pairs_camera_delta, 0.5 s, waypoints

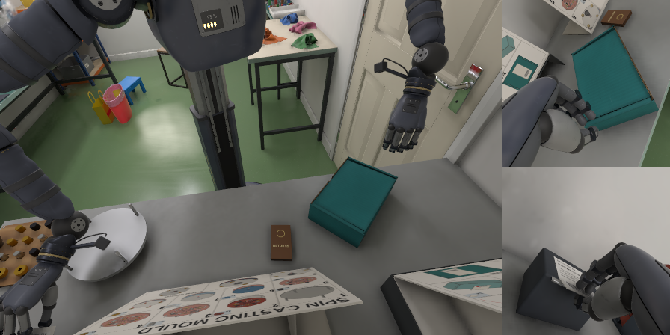R -437 342 490, -2 100 8, -15 7 -99, 7, tips 15 34 125, 21 56 126, 4 57 127, -13 58 122, -28 60 110. L 391 -69 686, 11 66 74, 50 -68 53, 8, tips 15 -36 124, 21 -59 125, 4 -59 125, -13 -59 122, -28 -61 109. Base. Camera 634, -9 -69 -71

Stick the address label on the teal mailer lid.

R: position x=+0 y=-2 z=+1 rotation rx=+0.1 ry=+0.0 rz=-0.1 grip=-7 thumb thumb_x=+0 thumb_y=+10 thumb_z=-2 index index_x=+0 index_y=-8 index_z=-2 middle middle_x=+0 middle_y=-2 middle_z=-3 ring ring_x=+0 ring_y=-7 ring_z=+0 little little_x=+0 little_y=-10 little_z=+0 | L: position x=+0 y=+0 z=+0 grip=+1 thumb thumb_x=+0 thumb_y=+1 thumb_z=+0 index index_x=+0 index_y=+0 index_z=+0 ring ring_x=+0 ring_y=+0 ring_z=+0 little little_x=+0 little_y=+0 little_z=+0 | base forward=+0 left=+0 turn_left=+0.0
